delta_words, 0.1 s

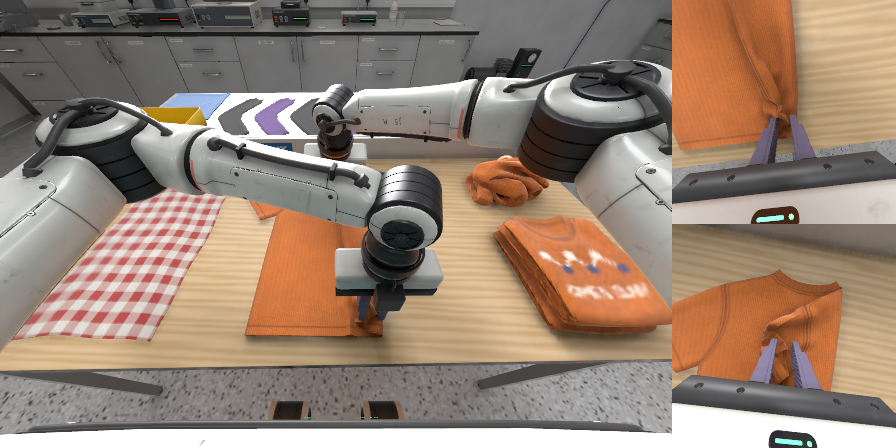R -2 405 459, -1 96 28, 100 0 1, 27. L 64 404 146, 0 100 0, 100 0 1, 23. Base. Head 0 49. Camera 427, 0 75 66, 100 0 0

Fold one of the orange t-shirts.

R right 1 away 1 tipnear 1 close 4 L right 0 close 4 B500500500 E501500
